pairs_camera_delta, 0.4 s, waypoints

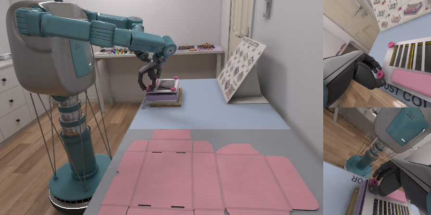R -65 -96 1080, 6 92 39, -90 -12 41, 27, tips 15 26 124, 24 68 125, 6 67 125. L -41 -174 1260, 6 92 39, -71 31 -63, 27, tips 15 -25 124, 24 -67 126, 6 -68 125. Base. Camera 418, -6 -92 -39

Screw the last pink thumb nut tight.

R: position x=+0 y=+0 z=+0 rotation rx=+0.6 ry=+8.5 rz=+3.6 grip=-14 thumb thumb_x=+1 thumb_y=+11 thumb_z=-3 index index_x=-1 index_y=-7 index_z=-2 middle middle_x=+0 middle_y=-7 middle_z=-2 | L: position x=+0 y=+0 z=+0 rotation rx=+0.6 ry=+8.5 rz=+3.6 grip=-8 thumb thumb_x=+1 thumb_y=-5 thumb_z=-1 index index_x=-1 index_y=+6 index_z=-2 middle middle_x=+1 middle_y=+4 middle_z=-1 | base forward=+0 left=+0 turn_left=+0.0
